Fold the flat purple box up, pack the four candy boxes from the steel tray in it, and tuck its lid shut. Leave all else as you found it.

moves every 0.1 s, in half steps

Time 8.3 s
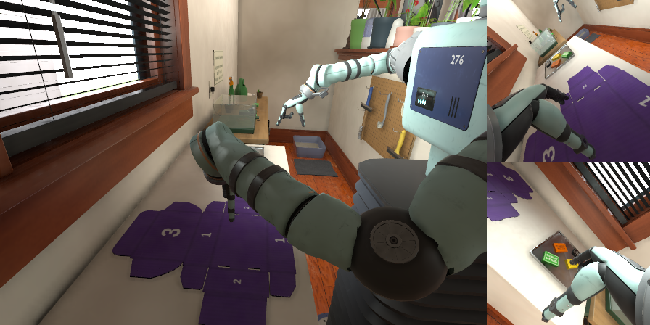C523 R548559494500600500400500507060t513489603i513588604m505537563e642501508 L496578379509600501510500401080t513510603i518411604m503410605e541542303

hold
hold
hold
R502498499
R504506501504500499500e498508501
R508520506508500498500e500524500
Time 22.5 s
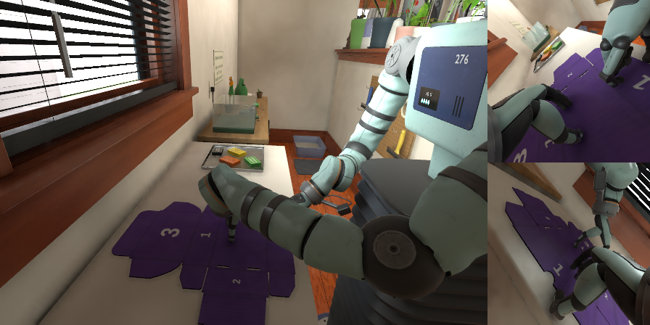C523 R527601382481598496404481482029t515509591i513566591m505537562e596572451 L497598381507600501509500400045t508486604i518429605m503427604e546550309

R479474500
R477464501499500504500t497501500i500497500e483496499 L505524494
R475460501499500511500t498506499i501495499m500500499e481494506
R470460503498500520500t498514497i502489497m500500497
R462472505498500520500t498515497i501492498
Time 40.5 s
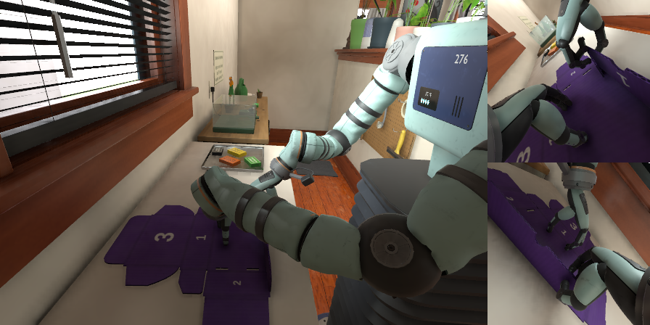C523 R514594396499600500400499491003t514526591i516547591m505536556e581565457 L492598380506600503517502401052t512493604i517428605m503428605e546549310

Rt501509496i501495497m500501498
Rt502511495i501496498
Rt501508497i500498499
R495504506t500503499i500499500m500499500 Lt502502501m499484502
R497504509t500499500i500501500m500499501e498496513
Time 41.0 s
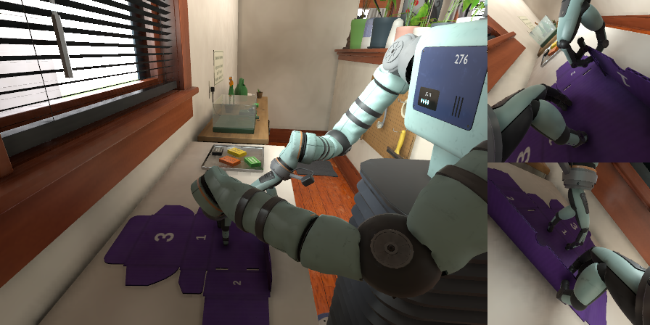C523 R514594396500600500400500491002t515527590i516544589m505538555e581565457 L492598380506600503517502401052t512493604i517428605m503428605e546549309

R496504514t500498500i500502500 Lt502502500m499484501
R495502518i500503500
R497502518t499498499i499503500 Lt502503500
R498502515t499495499i499508501m500500502
R496500514t498490500i498514502 Lt502503500
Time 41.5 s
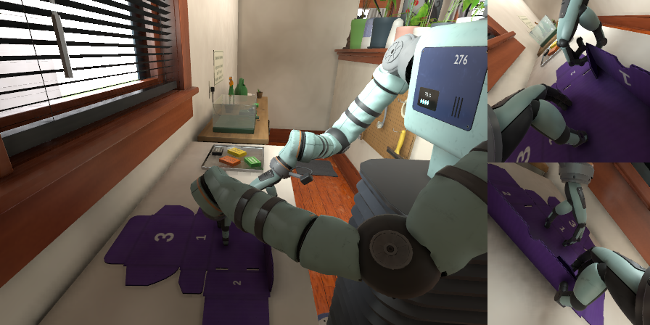C523 R514594400500600500400500491008t515522590i516548589m505538556e581564461 L492598380507600503517502401052t513492604i517428605m504428605e546549309

R496500516t497487500i498515502m500500503 Lt502504500
R496498528t497489499i498511501m500499504
R495498539t499496500m500499504
R496498528t501502500
Rt502505500m500500502 Lt502504500
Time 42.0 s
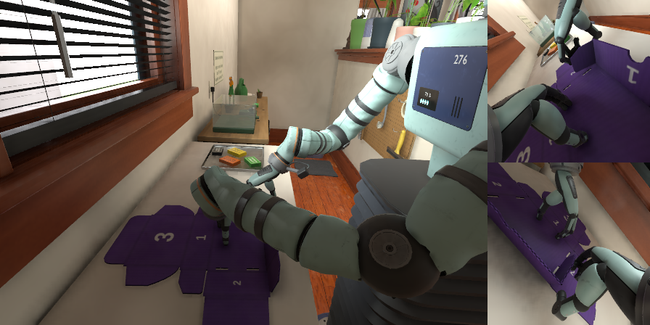C523 R514594406500600500400500491026t512511591i514563591m505536561e583563466 L492598380507600503517501401052t513493604i517428605m504428605e546549309

R497500503t501504500 Lm498484502
hold
hold
Lt502504500
hold
R498502501
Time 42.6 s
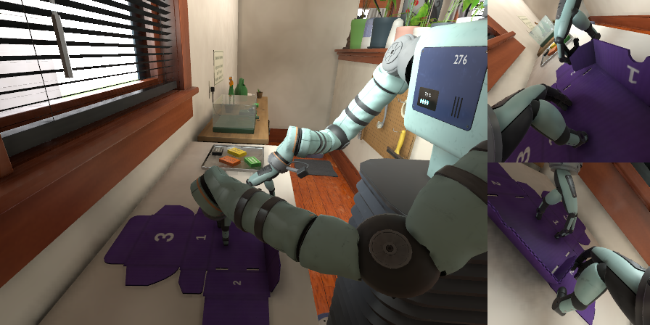C523 R514594407500600500400500492023t513515591i514563591m505537562e583563466 L492598380507600503517502401052t513493604i517428605m504428605e546549309

hold
Lt502504501
Lm498483502
Lt502505501
R497484505 Lt502505500m498484502
R498456513
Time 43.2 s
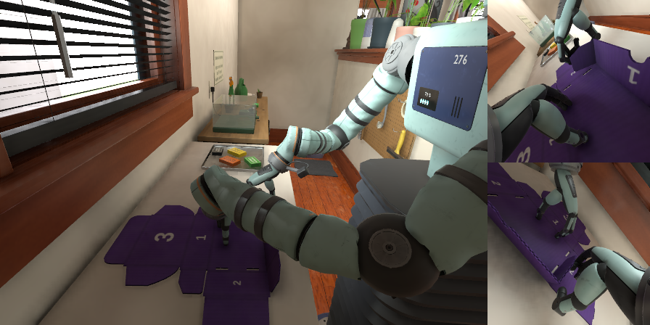C523 R514593407500600500400500492023t513515591i514563591m505537562e583563466 L492598380507600503517501401052t513493605i517428605m503428605e545549310

R488450516500492500500t500498500i500502501 L503518497
R473468515499478502500 L503500497
R462484512495468504500i500502500 L503488491t500501500
R460488512495464504500 L503482476t499497500m499491500
R464488513495464506500e472456540 L508480458t498496500m501507500
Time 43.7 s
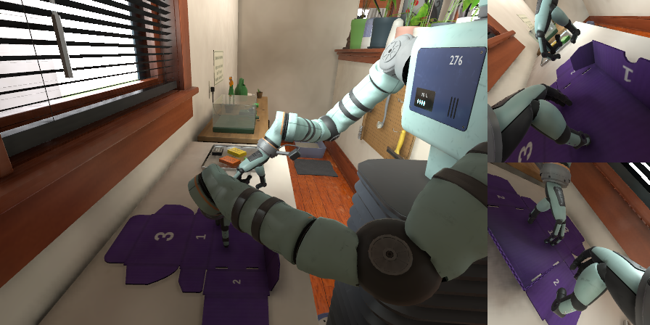C523 R506586411498600498404497471025t513513591i514565591m505537562e577556474 L492596377508600502517500401064t514497605i517428605m502412607e546549306

R467488510495464506500 L511486446m502514499
R464494507495464506500 L510496443
R462500505495464506500 L506504446m501508498
R462504507495466506500 L503512461
R462506507495466506500 L503520482m500502499
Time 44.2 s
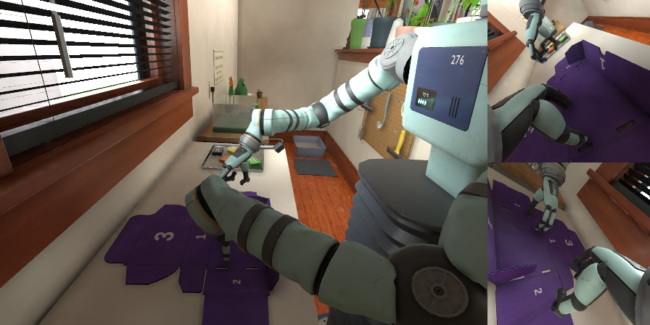C523 R497585413495600493418492443026t514513591i514566591m505537562e570546480 L494596364508600502517500401053t513494605i517428605m503427606e549549296

R462508507495464506500 L503524495
R464510507495464506500 L502524501
R466510504495466506500 L504524499
R463512503495464506500 L503524497
R461516503495464506500 Lt501498500m500498502
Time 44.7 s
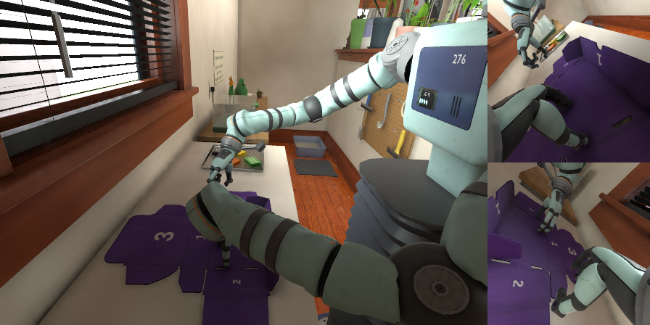C523 R486588414494599486444485418026t514513591i514566591m505537562e562541476 L494598364507600502517500401053t512495605i517428605m503430604e550549297

R463518503495464506500 Lm500497502
R470522503497464505500 L503524495t501497500
R477530501498466507500 Lm500496503
R483536499497474505500 Lt501496500
R487540498499486502500 Lm499495503
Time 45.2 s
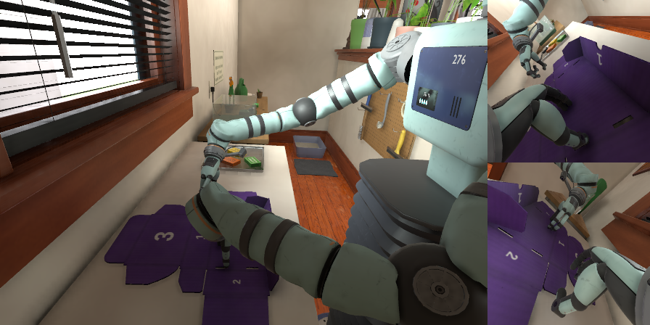C523 R478595415495598480473479406026t514513591i514566591m505537562e553541462 L494598364507600502517501401054t513495604i518428605m504430604e550550297

R491534497
Lt501495501m499495504
Lm499494504
hold
Lt501494500
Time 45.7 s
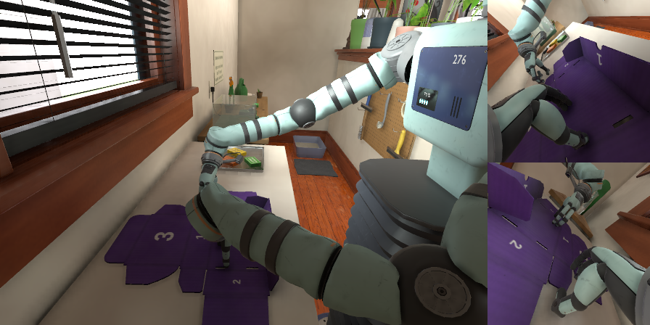C523 R477600414494598480475479405026t514513591i514566591m505537562e551541457 L494598364507600503517502401053t513495605i517428605m504430605e550550297

Lm499493503
hold
Lm499492503
hold
Lt501494500m498492503
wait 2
R499512498 Lm498491503
R499522496 Lt501493500
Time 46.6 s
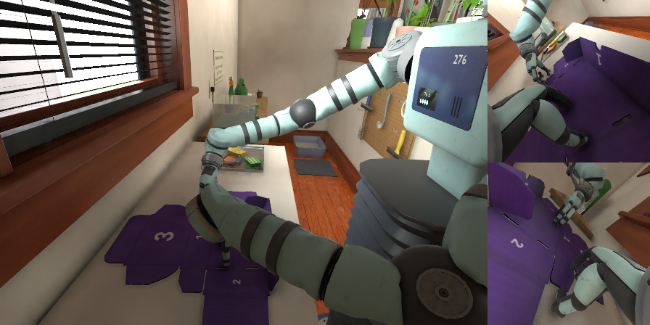C523 R477601414494598480475479406026t514513590i513566591m505537562e550541456 L494598364507600503516502401053t513494604i517428605m504429605e550550297

R498516486 L502526501
R499512477 L501526504
R498512480499500498500 Lm499490503
R498510486
R498502488t501502500 Lm500488503
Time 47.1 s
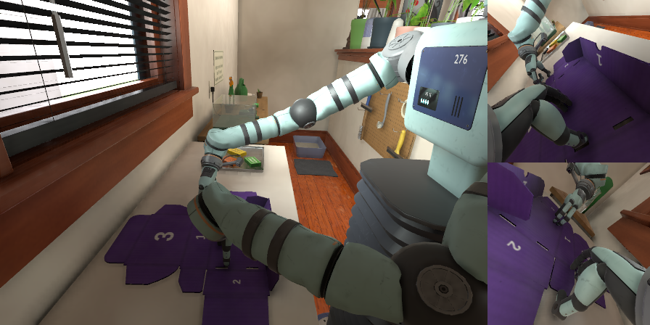C523 R477601412495598481475481405028t512511591i514566591m505537562e550541454 L494598364506600503517502401052t512494604i517428605m503431605e550550297

R498488486 Lm500487503
R498470480t502504499 Lm500486503
R498456473t501500500i500497500 Lt501492501m499485503
R500456465t502506499i501495499m500500499 Lm499484503
R501466456t502509498i501492498m500500497 Lm499483503
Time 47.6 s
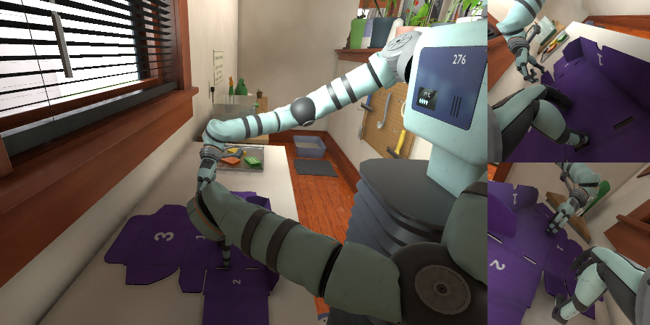C523 R477592408495598481475480405031t510506592i514562591m505537562e550540458 L494598364506600502517501401052t513494605i517428605m503431605e550550297

R501482449494500500500t502507499i500498499
R501500441490500501500t503506500m500500497 L502526499m499482503
R501518435486500502500t503508499i500500501 Lm499481502
R500536437484500503500t503507499i500498500 Lm500481502
R499548448482502503500t502502500i500495500 Lt502494499
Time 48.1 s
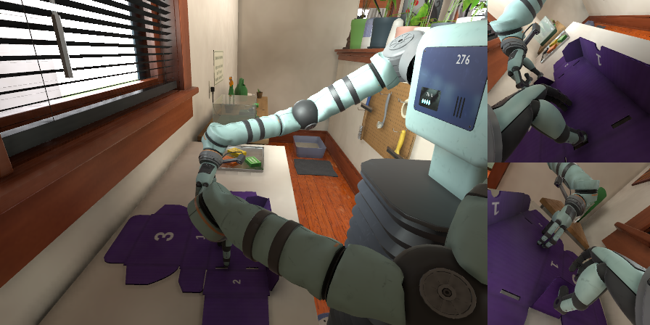C523 R478592393493596473476472407019t513517590i514559590m505537559e550542453 L494598364506600503517502401050t513491605i517428605m503429605e550550297

R496532459482502503500t501500500i500497500 Lm501482501
R500526473t500502500i500497500
R500526481496500501500t501504500i501497500 Lt500496500
R499516490t501505500i501496500 Lt500496500
Rt501505499i501495499 Lm499481502
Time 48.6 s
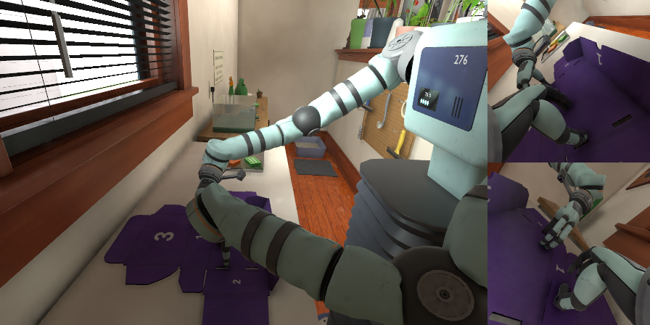C523 R478598387492594467475466409012t514521590i515554590m505537559e550544445 L494598364506600503517502401051t514492604i517428605m504429605e550550297

Rt501505499
R498496507t500498501i498506501m500500504 Lt499497500m498481501
R496476522506500498500i498507502
R496458543513500496500t500496502i499506502e495480554 Lm498480501
R495466560517500495500t500494501i499505500 Lt499498500
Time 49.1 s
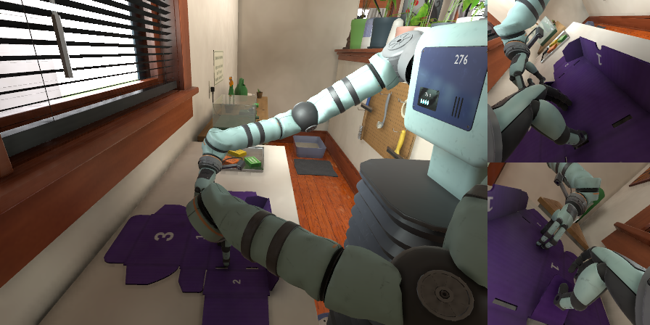C523 R478592394493596474475473407015t514520591i514558592m505537562e550543451 L494598364506600503517502401051t513492604i517428605m504429605e550550297

R498480568517500495500t500497500i500503500
R503464558510504497500t499494500i499507500
R510444545504508499500 Lm498479501
R525460553499510498500
R540490569499512498500 Lt499498500
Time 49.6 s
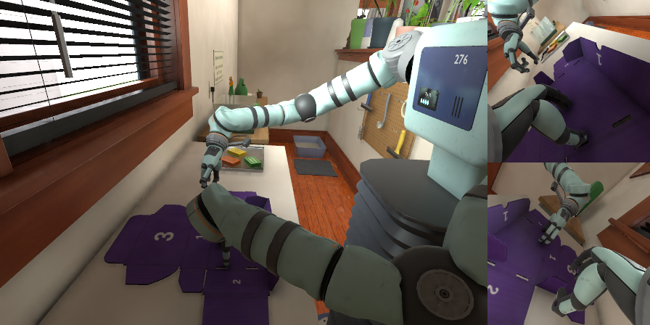C523 R482583409493598481468480407025t513514591i513565591m505537562e554539467 L494598364507600503517502401051t513492604i517428605m503429605e550550297

R546510576499512498500 Lt499499501
R546522574498510499500
R543540566498510499500
R540554557500510500500 Lm499480501
R539562547500508500500
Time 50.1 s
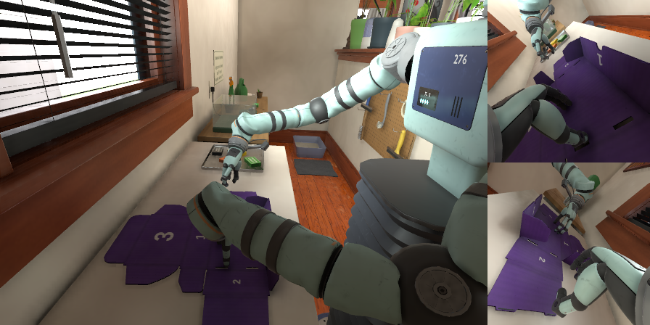C523 R494592427491598481459479411025t513514591i513566591m505537562e570544483 L494598364507600503517501402054t513493605i517428605m503425605e550550297

R536562541499506498500
R520542523 Lt499498500m500484501
R504516507 Lm500486501
R498502501 Lm500489502
Lm500491502
R498500501 Lm500493502
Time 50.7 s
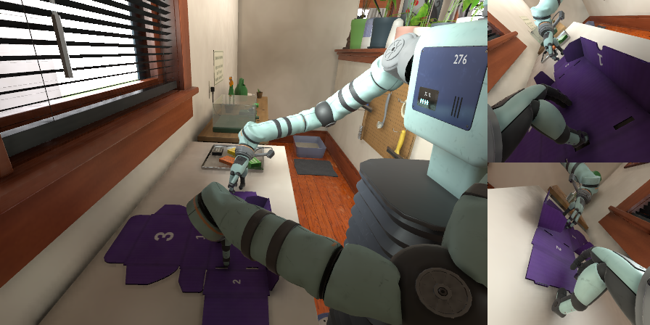C523 R498600432491598481457479412025t513513591i513566591m505537562e577547484 L494598364506600503517502402057t513494605i517428605m503420606e550550297

R496512499 Lt499498499m500496502
R494522495502500499500 Lm501498502
R495516485 L502526501t499497499m501500502
R497512478 L503526503m501501502
R498510480 L503526503m501503502
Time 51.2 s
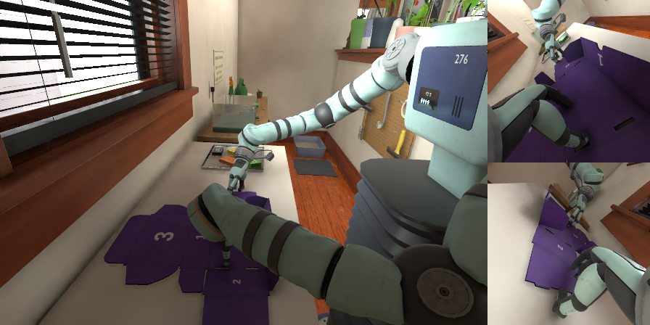C523 R498601430491598483457480412025t512513590i513566591m505537562e576548482 L494598364506600504517503402059t513495604i517428605m503420606e550550297

R498510486t502500500 L503526503t499495501m501503502
R498500488t503501500 Lt499494501m502504502
R498486486t504502500 Lt499492501m502504502
R499470482 L503524497t499490500m502505502
R499458475t505505499 Lt499489500
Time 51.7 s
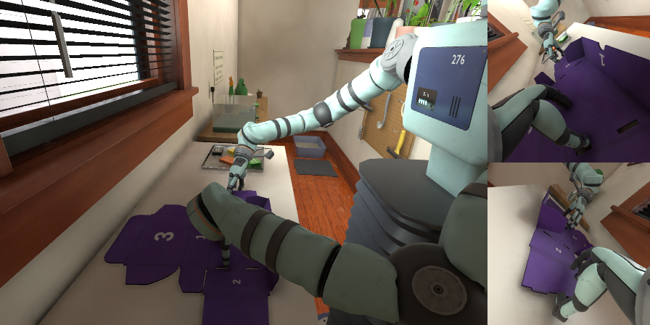C523 R498599429491598483457481412030t511509592i513566591m505537562e575547483 L493599366506600504517503402060t513499604i517428605m504424605e550550298

R500458466498500501500t505506498e490484507 Lt499488500m501506503
R500464465496500501500t505508497e491488505 Lt499486500m501506503
R499476498490500503500t505509497 Lt499484500m501506503
R499496532485500507500t505509497 Lt499483500m501507503
R499536544483500507500t501503499 Lt500482500m501508503
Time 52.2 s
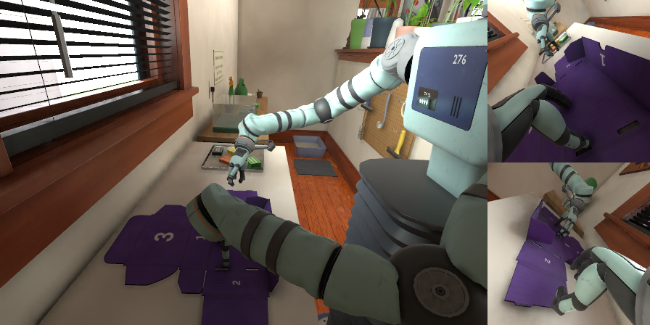C523 R498591428489597477458474413023t516516590i513566591m505537562e576545486 L493598365506600505517503402060t513499604i517428605m504424605e550550298

R501570531483502507500t498498501 Lt499482499m501509503
R500554494489502505500 Lt499482499m501511502
R500514460t498499501i500497500 Lt499481499
R500478460506500498500t499502500i500497499 Lt500480499m501512502
R501450468509500495500t502505499i501496499m500500498 Lt500479498m501513502
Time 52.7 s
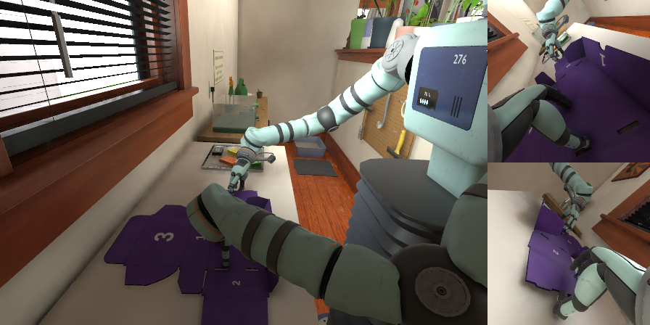C523 R498600428485595471458467415026t511512591i513564592m505537562e579550482 L493598365506600505517503402060t512499604i517428605m504424605e550550297

R500434458511500495500t503506499 Lt500476498m501513502
R499432442513500494500t503506499m500500497 Lt500474498
R500440431510500493500 Lt500473498m501513502
R503446426506500494500t502505500i500498500 Lt500473497m500515501
R502458424503500497500t502505500i500497500 Lt500473497
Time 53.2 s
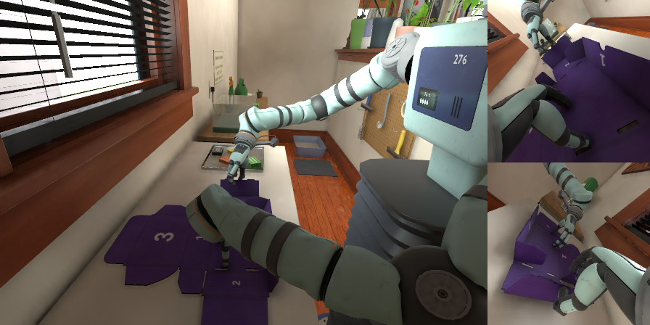C523 R498582413491598481457479412020t512516590i514561591m505537559e570541484 L493598365506600505517504402060t513499604i517428605m504424606e550550297

R501470427t502505499i500497499m500500499 Lt500472497m500517501
R499484454i500498500 Lt501471496m501517500
R499496490t501503500i500498500 Lt501470496m501518500
R498508536t501503500 Lt501470496m501519500
R498520570i500498500m500500501 Lt501469496
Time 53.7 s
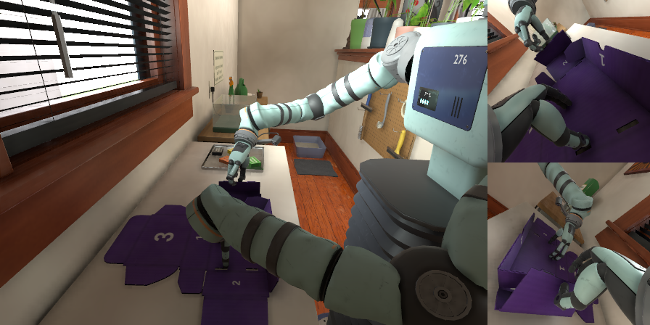C523 R499579406491598482457480412013t514521589i514557590m505537559e566540482 L493598365506600505517504402060t513498604i517428605m504423606e550550297

R499536578t501499501i500501501m500500504 Lm500521499
R501536571t500498501 Lm500522499
R499482551t500497502m500500503 Lt501467495m500522498
R499430530t500498501 Lm501523498
R498440513t500499500 Lt501466495m501524498
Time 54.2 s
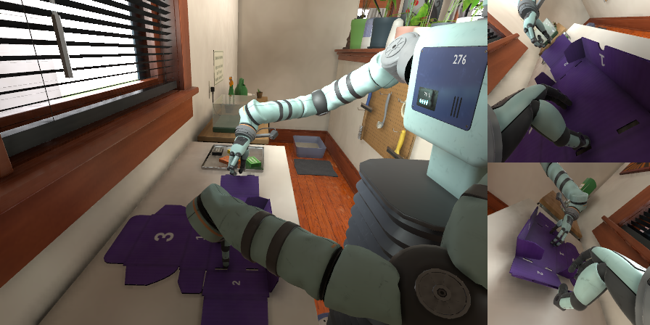C523 R499577422491598481457479412015t514520591i514558591m505537562e572537490 L493598365506600505517504401060t513498604i517428605m503424605e550550297

R499478504t500501499
Lm500521498
Rt500501500
Lt501468496m500511500
Rt500498504i499504505m500500504 Lm500502501
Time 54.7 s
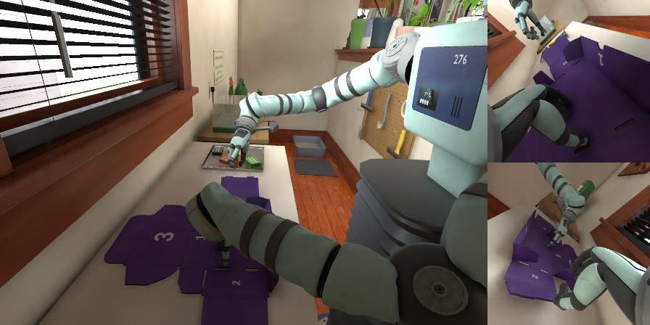C523 R499575422491598482457480412014t514520590i514558591m505537562e571535491 L494599364507600502517501401047t512495604i518425605m504446603e550550298

Rt500490511i500513512m499501518 Lm500495502
Rt501478513i501524513m498519535 Lt501471496i500504500m499492502
Rt501473509i503523508m498546538 Lt501472496m499489502
Rt500479503i504517501m499546525 Li500506500m499487502
Rt498489500i503508499m500536509 Lt501474496m499486503
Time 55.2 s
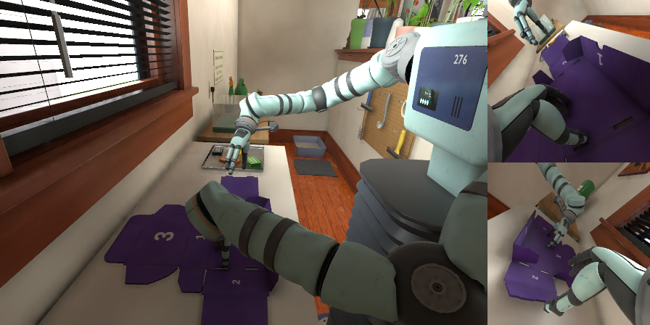C523 R499575422491598482457480412072t515494604i516586605m503572605e571535491 L494599364508600501517500401047t512493605i518424605m503442603e549549298

Rt498495499m500518500 Li500507501m500483503
Lt501475497i500508501m500482503
Li500509501m500480503
Lt501478497i500509501m500481502
R499498496500498500500t500507501i500497501m500497500 L504520505t501479497m500481502
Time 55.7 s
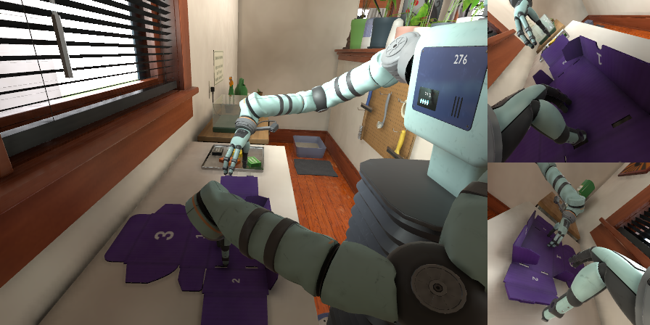C523 R499575422491598482457480412081t513490603i518589604m503589605e571535491 L493598364507600501517500401049t512491605i518426605m503433604e549549298

R497486470504496499500t500513501i500492501m500491500 L504506505t501480497i500509500m500482502
R496476439508492498500t500516501i500489501m500488500 L504484505t501482498i500509500m500484502
R498480417510490497500t500508500i500488500m500488500 L504444501t501496500i500499500m500484500
R502488405510492497500t500506500i500491500m500494500 L511406495498498501500t500509502i500489500m500487499
R504494403510492497500i500496500m500495500 L537410476498486501500t500517502i500487500m500501500e511480446
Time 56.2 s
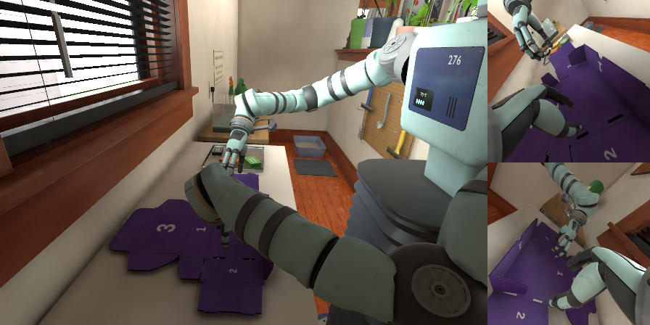C523 R497572409494599487462486409060t513504604i517576605m503577605e561533483 L493591365508600501517500401042t513477604i518431606m503411605e548546293

R504498405510490497500t500505500m500499500 L562434456499472502500t500521500i500490499m500509500e540496427
R502512410510490497500t500510500i500496500m500497500 L581466442499466504500t500517499e566506415
R501532420510492497500t500501500i500499500m500499500 L590492437497466505500t500512499m500506500e583510416
R500560452508492498500t500498500i500499500m500498500 L591502435497466503500e594508425
R501580483508492498500 L591504437499466502500e600504432
